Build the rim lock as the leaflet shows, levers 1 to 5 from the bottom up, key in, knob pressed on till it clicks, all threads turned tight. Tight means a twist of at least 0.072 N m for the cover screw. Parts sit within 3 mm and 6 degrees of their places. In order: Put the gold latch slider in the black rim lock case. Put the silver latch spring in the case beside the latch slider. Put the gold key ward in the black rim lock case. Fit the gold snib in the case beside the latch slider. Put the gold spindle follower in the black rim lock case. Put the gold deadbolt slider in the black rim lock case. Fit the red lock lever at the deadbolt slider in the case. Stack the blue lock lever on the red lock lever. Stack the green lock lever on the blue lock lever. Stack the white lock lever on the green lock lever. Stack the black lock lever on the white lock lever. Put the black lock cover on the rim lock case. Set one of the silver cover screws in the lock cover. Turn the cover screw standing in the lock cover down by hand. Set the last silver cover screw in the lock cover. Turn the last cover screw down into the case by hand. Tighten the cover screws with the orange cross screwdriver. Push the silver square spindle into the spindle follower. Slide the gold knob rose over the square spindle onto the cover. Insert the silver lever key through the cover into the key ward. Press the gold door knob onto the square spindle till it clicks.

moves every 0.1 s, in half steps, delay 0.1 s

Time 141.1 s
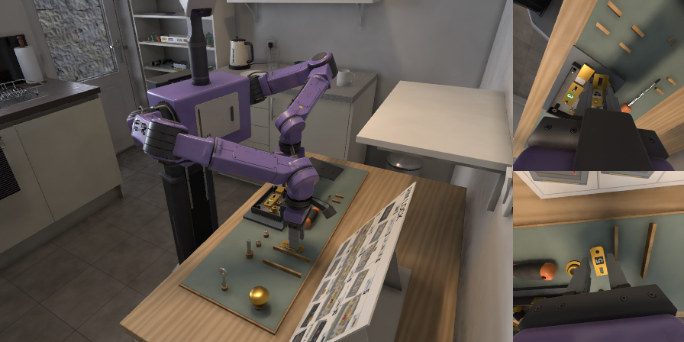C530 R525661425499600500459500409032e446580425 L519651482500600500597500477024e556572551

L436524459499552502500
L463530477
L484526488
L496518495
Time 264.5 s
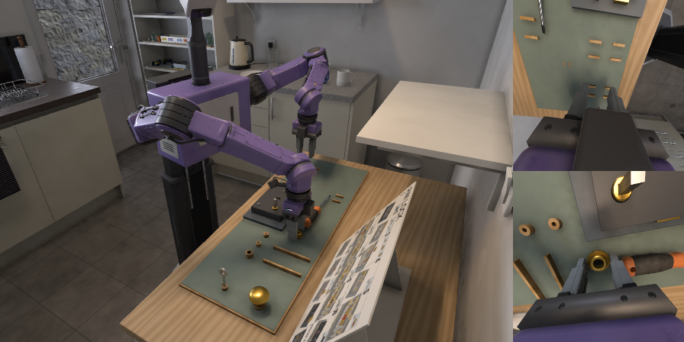C530 R526665439500600500550500587043e453569434 L542642522500600500417500555037e559574604

hold
R500500500500500500477
hold
hold
hold
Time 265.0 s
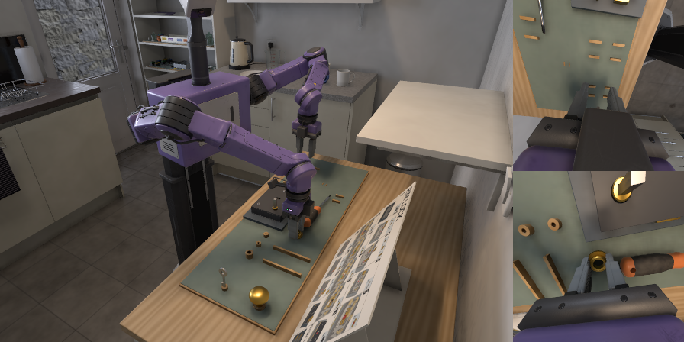C530 R526665440500600500550500587028e453569434 L542642522500600500417500555037e559574604

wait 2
R500482500e491496495
R498460503
R487432516
R474414534
R457408556
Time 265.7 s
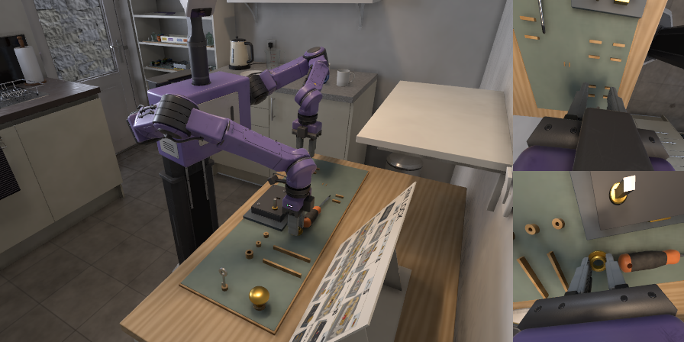C530 R525659441500600500550500587028e449565434 L542642522500600500417500555037e559573603

R446410573e447430514
R440418579e446436515
R440430579e450444516
R448460565
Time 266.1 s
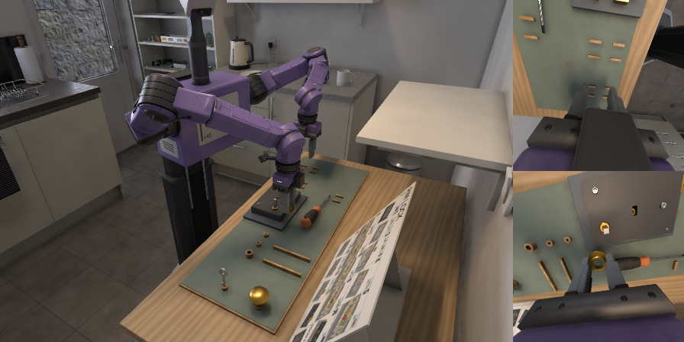C530 R517645451501600500550500587028e441554436 L542642522500600500417500555037e559574604

R461494549
R476516530
R489526515
hold
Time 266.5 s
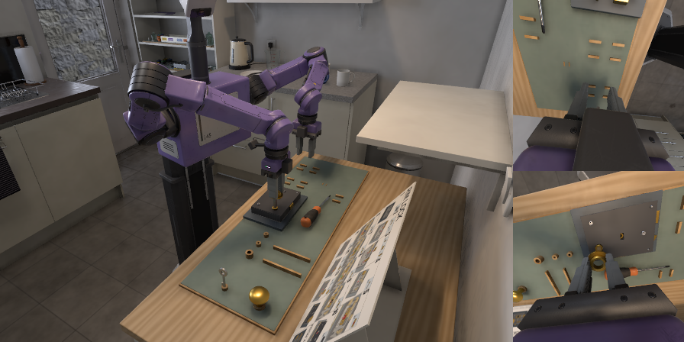C530 R511643459500600500550500587028e439551437 L542642522500600500417500555037e559574604

R497512501
R497504501
hold
hold
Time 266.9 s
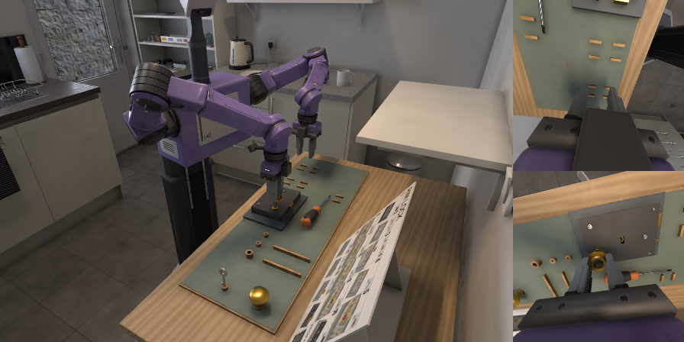C530 R511645459500600500550500587028e440552437 L542642522500600500417500555037e559574604

hold
R500502500
R502504501
R502516501
R500528500
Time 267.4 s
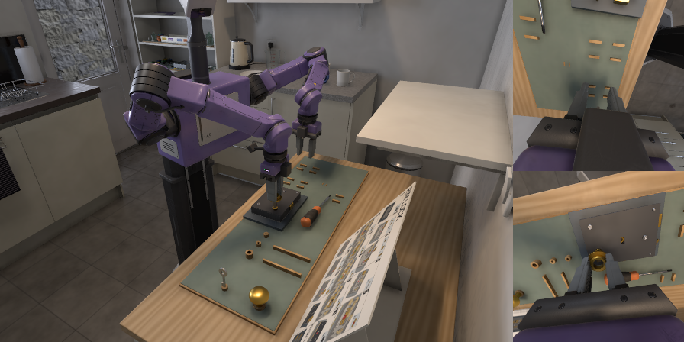C530 R511646459500600500550500587028e440552437 L542642522500600500417500555037e559574604

R500538500
R500544500
R500542500e516520493
R500536500
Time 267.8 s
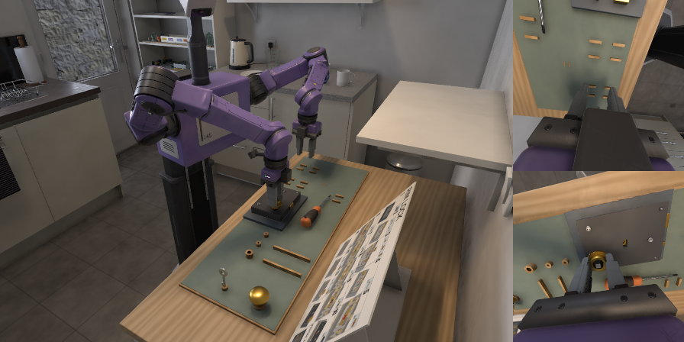C530 R511652459500600500550500587028e443554437 L542642522500600500417500555037e559574604

R500522500
hold
hold
hold
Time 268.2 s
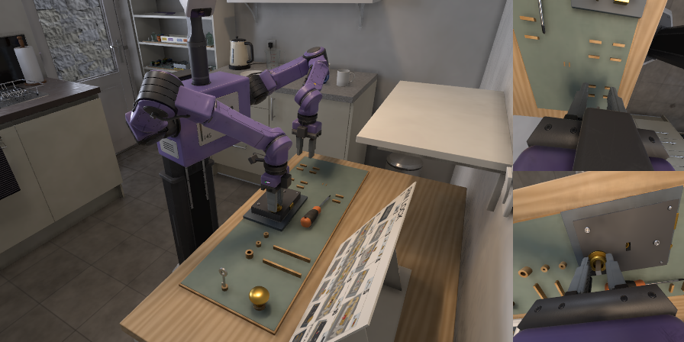C530 R511655459500600500550500587028e444556436 L542642522500600500417500555037e559574604

hold
hold
R500500500500500500512
hold
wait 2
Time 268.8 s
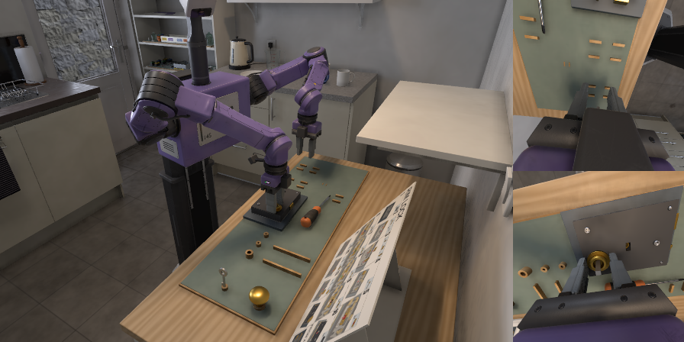C530 R511655459500600500550500587040e444556436 L542642522500600500417500555037e559574604

R500490500
R500474500
R498444499
R498414499e465470506
R492396486500500500476e449468501
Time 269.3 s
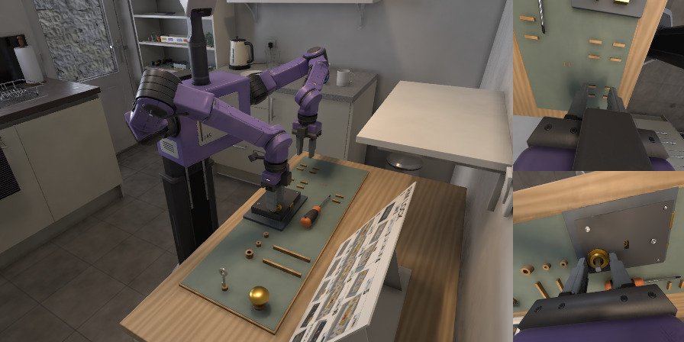C530 R511650459500600500550500587040e441553437 L542642522500600500417500555037e559574604

R480394461
R466418433
R453454407
R445488389e424518460
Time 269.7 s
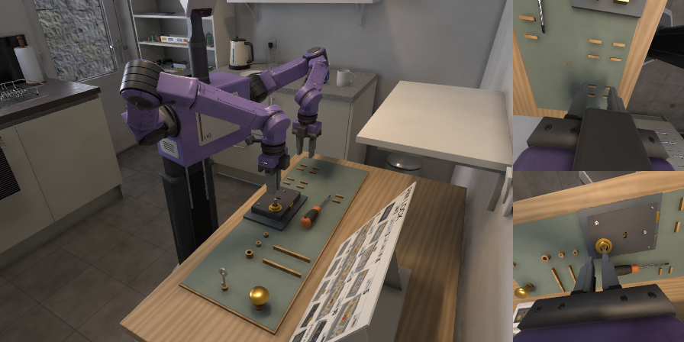C530 R508635453500600500550500587016e430549435 L542642523500600500417500555037e559574604

R441508380e424530455
R439516376e426538456
R439520376
R438520378
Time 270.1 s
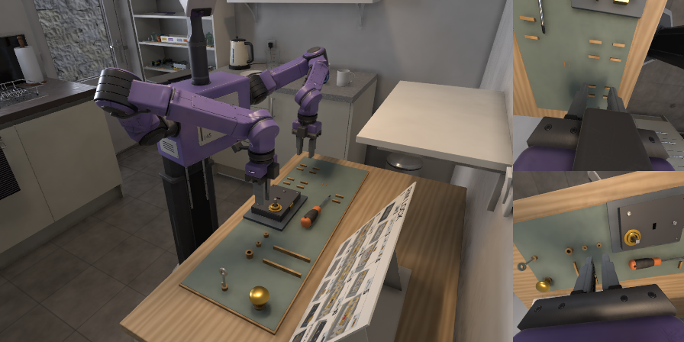C530 R499635434500600500550500587016e418554428 L542642522500600500417500555037e559574604

R438520378
R438520378e443542475
R439520376e446544477
R439520379e452544480
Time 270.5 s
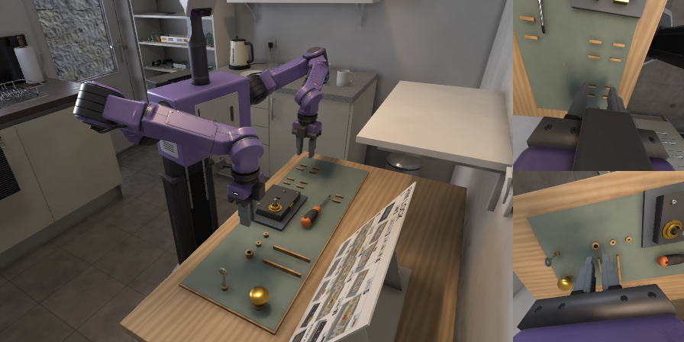C530 R489638415500600500550500587016e408561424 L542642522500600500417500555037e559574604

R442520383
R448520396
R456520411
R466522433
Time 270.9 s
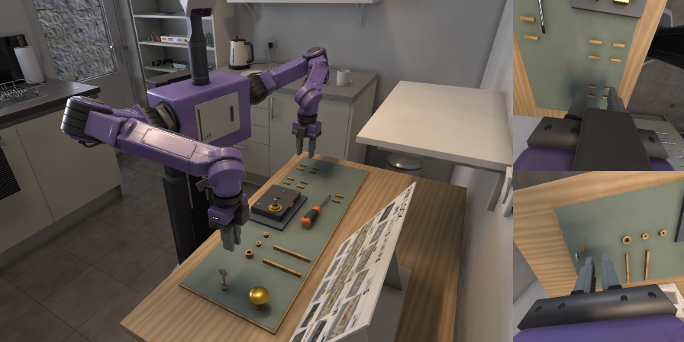C530 R481641397500600501550499587016e403566422 L542642522500600500417500555037e559574604

R480522459
R490520481
hold
R499506497
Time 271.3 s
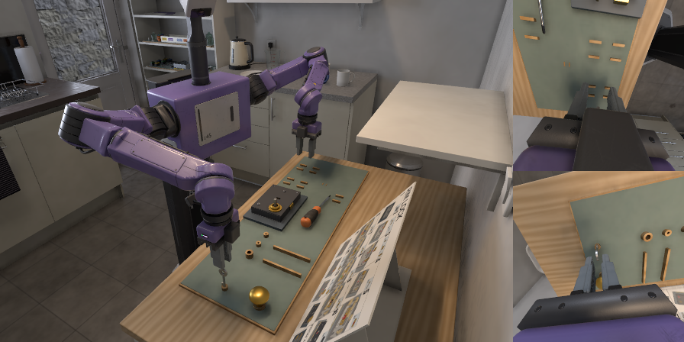C530 R477645390500600500550500587016e402568421 L542642522500600500417500555037e559574604

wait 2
R500500500
hold
R500506500
R500518500
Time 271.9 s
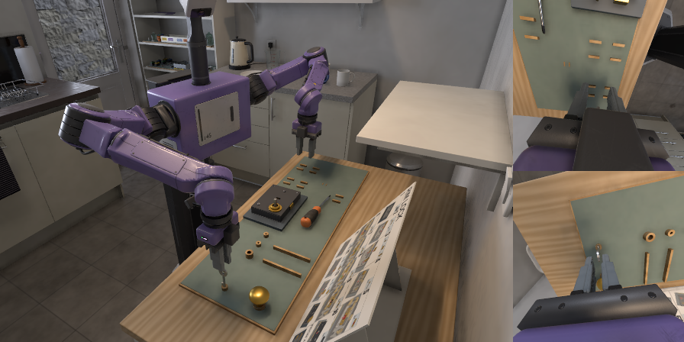C530 R477645390500600500550500587016e403568421 L542642522500600500417500555037e559574604

R500530500
R500540500e502520492
R500542500e502520492
R500536500
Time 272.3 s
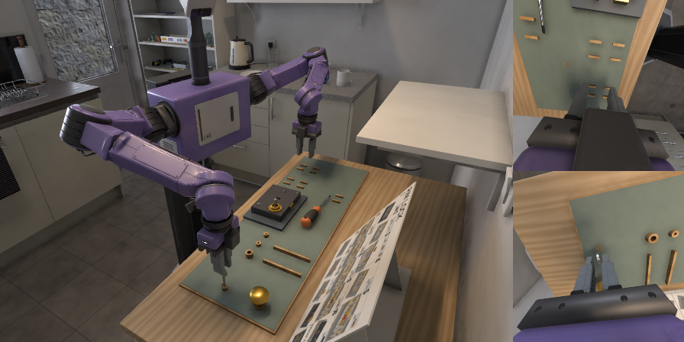C530 R477650390500600500550500587016e403571420 L542642522500600500417500555037e559574604

R500526500
hold
hold
hold
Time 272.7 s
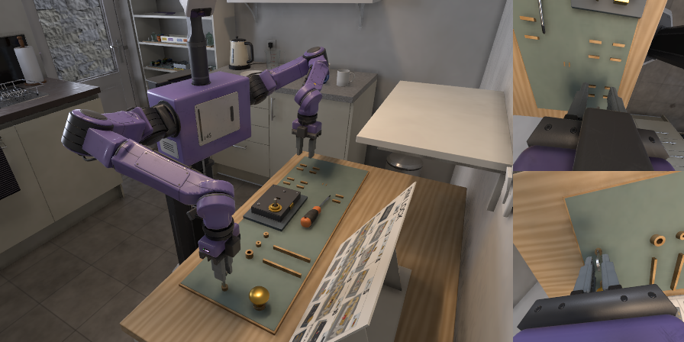C530 R477654390500600500550500587016e404572420 L542642522500600500417500555037e559574604

hold
R499500502500500500484
hold
hold
hold
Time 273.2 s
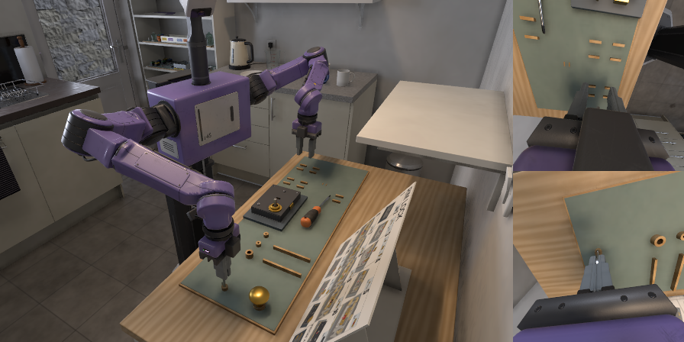C530 R477654390500600500550500587003e404572420 L542642522500600500417500555037e559574604

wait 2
R500478500
R503458506
R516440537
R532438573
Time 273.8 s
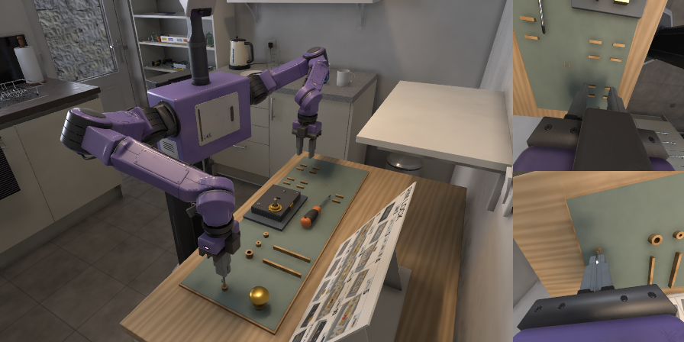C530 R478649391500600500550500587003e403570421 L542642522500600500417500555037e559574603

R547446604e516460516
R555458623e525460516
R559466632
R560472634
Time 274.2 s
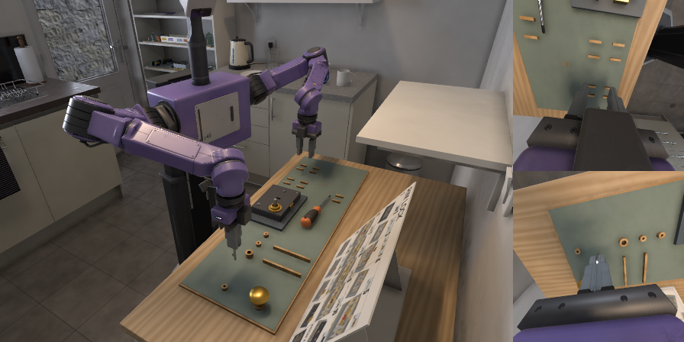C530 R486642409500600499550501587003e407563423 L542642522500600500417500555037e559574603

R559472636
R559474636e561456527
R561472637e564460529
R559474636
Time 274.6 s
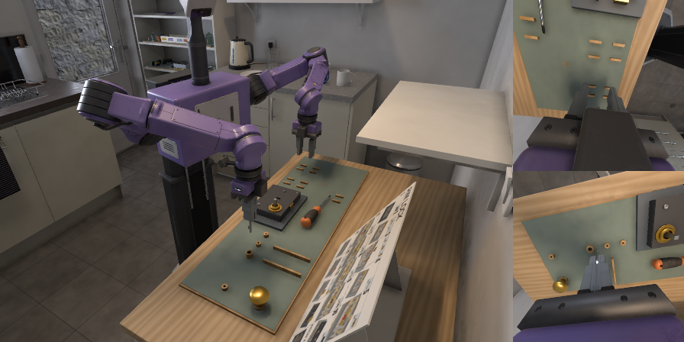C530 R495637430499600499550501587003e416555428 L542642522500600500417500555037e559573603

R562474635
R561474637
R561474637e579468551
R562476635
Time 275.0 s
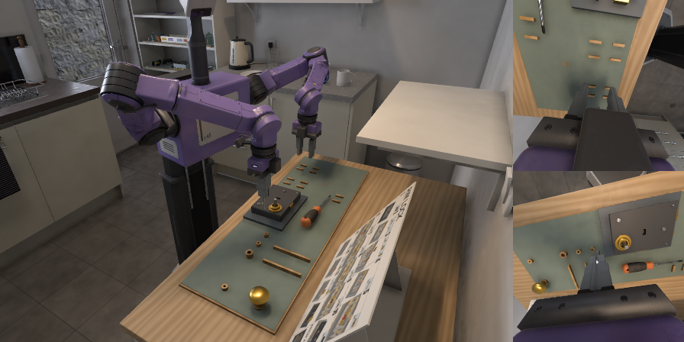C530 R505633451499600499550501586003e429548435 L542642522500600500417500555037e559573603

R560492630501498498500
R554512620
R540540589e568506534
R524560552
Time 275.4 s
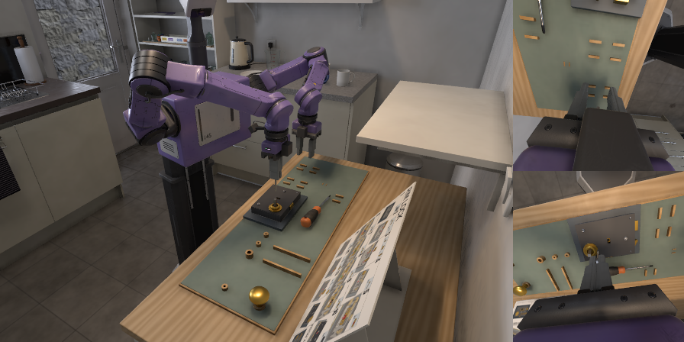C530 R513634470499600499549501587003e441546444 L542642522500600500417500555037e559573603

R511560522
R503550506
R502530501
hold
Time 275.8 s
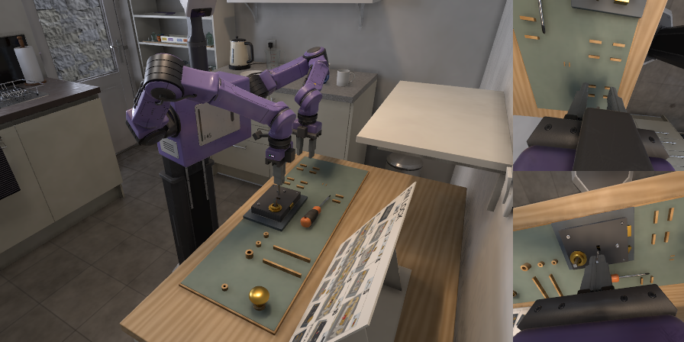C530 R515642473500600500549500587003e446549444 L542642522500600500417500555037e559573603

hold
hold
R498500499
hold
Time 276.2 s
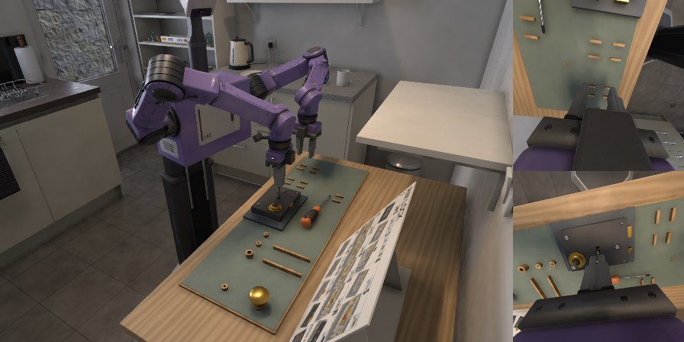C530 R515643473500600500549500587003e446549444 L542642522500600500417500555037e559574604

hold
R500502500
R500504500500502500500
R500510500
R498512499
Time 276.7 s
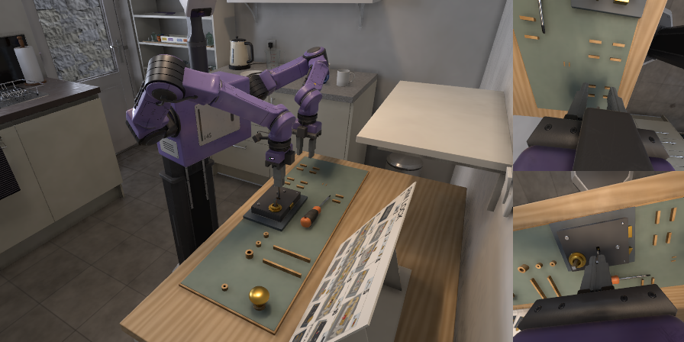C530 R515643473500600500550500587003e447549444 L542642522500600500417500555037e559574604

R498510499
hold
hold
hold
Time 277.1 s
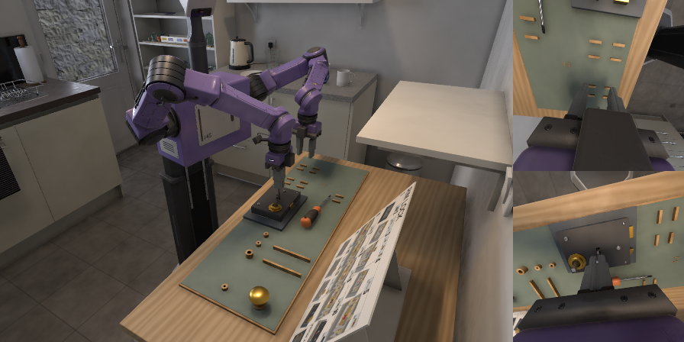C530 R515645473500600500550500586003e447549444 L542642522500600500417500555037e559574604

R500512500
R500524500
R500532500
R500532500
